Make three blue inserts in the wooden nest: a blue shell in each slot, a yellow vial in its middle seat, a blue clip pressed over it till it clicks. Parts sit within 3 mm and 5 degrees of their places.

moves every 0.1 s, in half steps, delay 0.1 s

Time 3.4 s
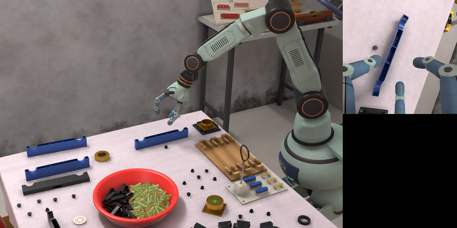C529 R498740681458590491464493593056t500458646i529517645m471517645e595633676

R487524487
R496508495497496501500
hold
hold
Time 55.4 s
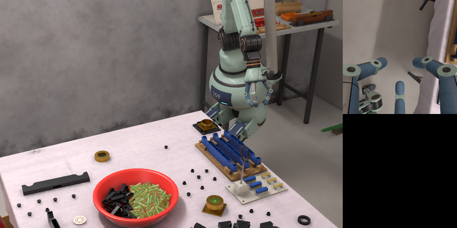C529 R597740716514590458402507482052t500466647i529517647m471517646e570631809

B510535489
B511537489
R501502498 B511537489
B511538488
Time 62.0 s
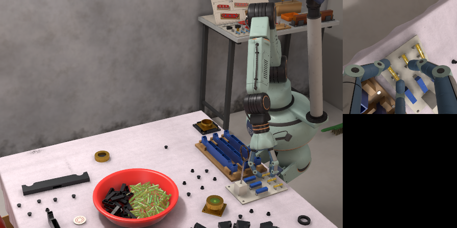C529 R591757615519591462442479421039t500472647i521512646m475516647e588641702

hold
Rt500504499m504495499
R499492502502504501500
R498476508503510499500
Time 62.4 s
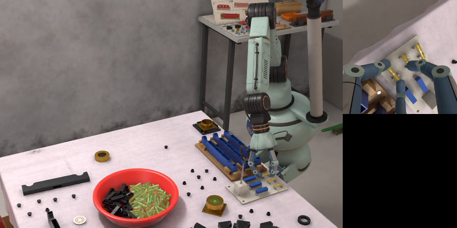C529 R591757615518591462442479421037t500472646i520511645m475516646e588641702

R493464517505522499500
R487462527509536501500
R484466535513548501500
R481468540513554501500
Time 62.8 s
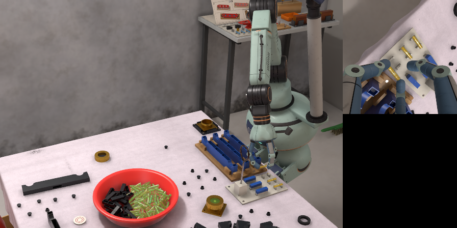C529 R588750620511593464427483434037t500472646i519511645m475516647e589637708

R480472542511556502500
R479476543508556502500
R479482548505556503500
R476488549502556504500
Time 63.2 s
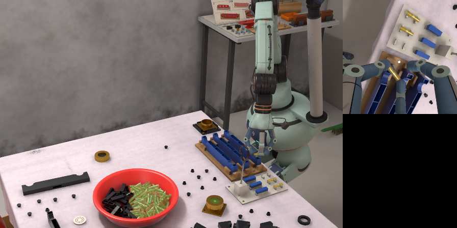C529 R584744629496595469407486467037t500472646i519511645m476516647e592632716

R474494552501558505500
R475498555500558504500
R476500553497558505500
R473502554496558507500
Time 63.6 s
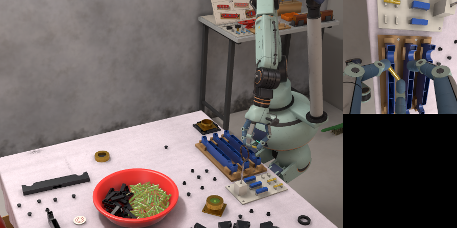C529 R578743641481595474402483509037t500472646i519511645m476516647e594628723

R475506550493554508500
R477508547490550508500
R481506540491542507500
R485506533494534506500
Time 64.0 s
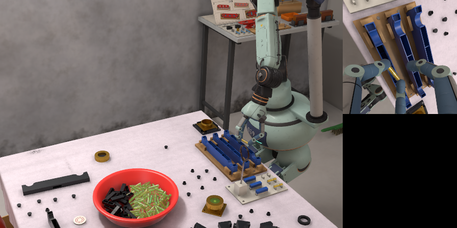C529 R572744652467592479413479546037t500472646i519511645m476516647e594627728

R491506520495522504500
R498502508
hold
R500500500
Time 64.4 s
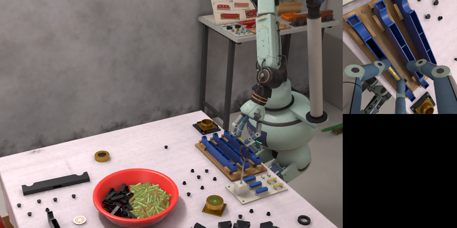C529 R570744655462591481421479557037t500472646i519511645m476516647e595627729

hold
R500504500500502500500
R501512498500506500500
R501516498500506500500
R501516498
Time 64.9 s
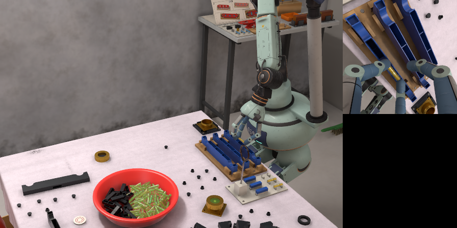C529 R570746655462591482422479559037t500472646i519511645m476516647e595627728

R500510500
hold
hold
Rt500503500m503495499
Rt500501500m501498500
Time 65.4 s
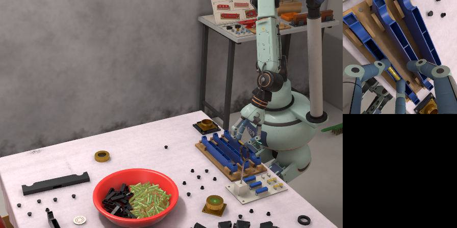C529 R570748655462591482423479560037t500472646i519511645m476516647e594628726

Rt500499500i501501500m499501500
Rt500497499i503502500m497502500
Rt500495499i505503500m496503499
Rt500496500m496502500
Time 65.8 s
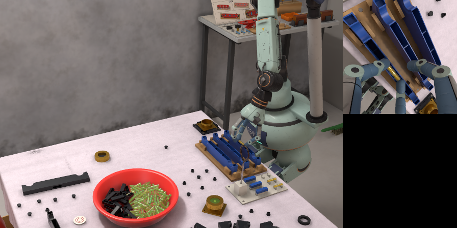C529 R570748655462591482422479560040t500471647i520512645m474517647e594628726

Ri505503501m498500500
Ri504502501
hold
R498498499m500499500
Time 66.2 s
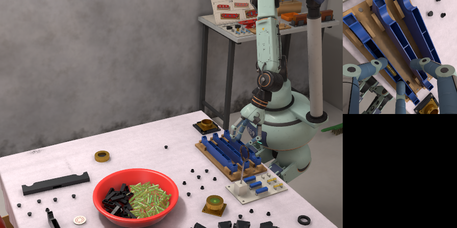C529 R570748655462591482422479560049t500467647i526515646m471518647e594628726

R498496499m500499500
R498496499
Ri501501500
Ri502501501
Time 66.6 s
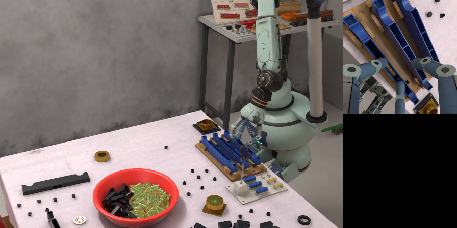C529 R570747655462591482422479560050t500467647i527516646m471518647e594628726

hold
R500498500
R504488493503494499500
R508480482506484497500
R516484465508468495500m500499500
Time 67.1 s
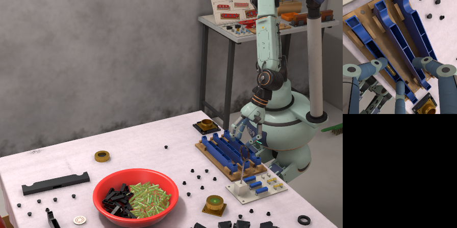C529 R571745654463591482420479557051t500467647i529517647m471517647e594627727

R523496453509456493500
R527500446510450492500
R528500440508446491500
R528502440505444491500
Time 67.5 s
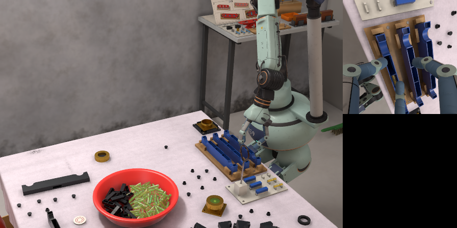C529 R576744643474594478405480526051t500467647i529517647m471517647e594628724

R527502442503442495500
R527504442500442496500
R527504442499442495500
R527506442496442495500
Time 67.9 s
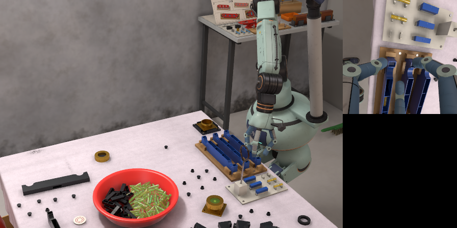C529 R583745630489595472402484484051t500467647i529517647m471517647e593631717

R530508441495442497500
R529510443492442498500
R528512445489442498500
R523514449489446498500
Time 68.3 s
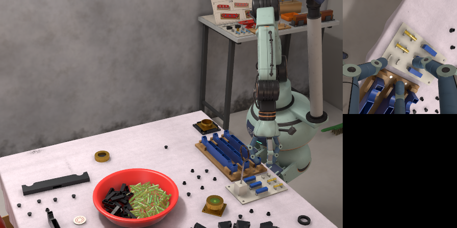C529 R589747617505594467417485446051t500467647i529517647m471517647e592635709

R523518453488450500500
R517518463488462500500
R512514475491472499500
R505508487494484499500
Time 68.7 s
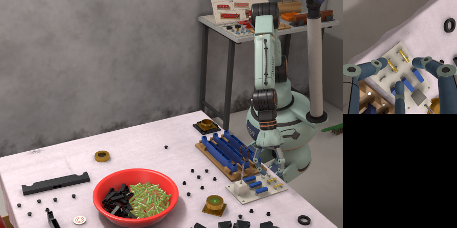C529 R594750608517591463439480423051t500467647i529517647m471517647e590640701

hold
hold
hold
R502514501
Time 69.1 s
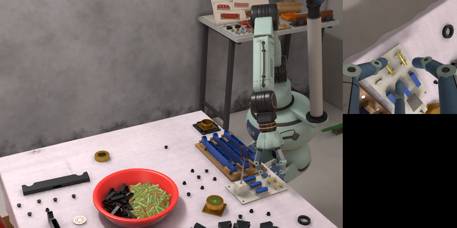C529 R595751607519591462443479421051t500467647i529517647m471517647e590641700

R502528501
R502528501
R500522500
hold
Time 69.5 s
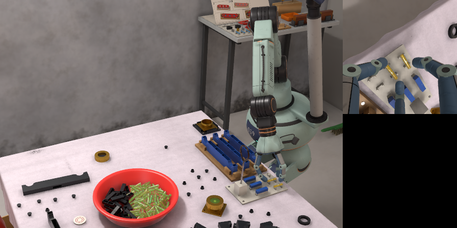C529 R595756607519591462443479421051t500467647i529517647m471517647e589643698

hold
hold
Rt500505500i495497500m505497500
hold
Rt500505500i495497500
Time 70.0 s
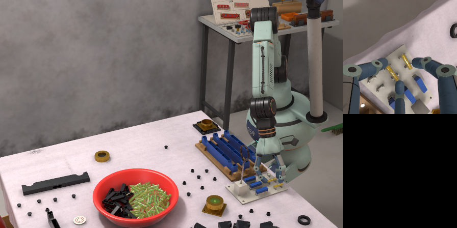C529 R595757607519591462442479421046t500469647i527516647m473516647e589643697

Rt500501499i499499499m501499499
Rt500504498i496498498m505497498
hold
Rt500504499i497498499
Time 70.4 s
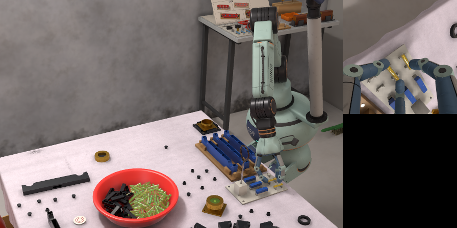C529 R595757607519591462442479421040t500471646i523513646m475515646e589643697

Rm504496499
hold
hold
R496484507502508501500
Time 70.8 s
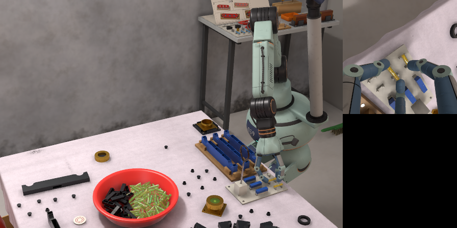C529 R595756607519591462442479421038t500471646i521512645m476515647e589643697

R490468513506516501500
R481462524509530501500
R471464534512542500500
R464466541512550500500m503495498
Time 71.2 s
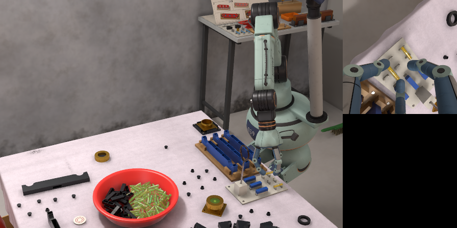C529 R592750611512592464430482431038t500471646i521512645m476515647e590640701

R462470545511554502500
R460476548509558501500
R459482550508558502500
R456488551505556503500
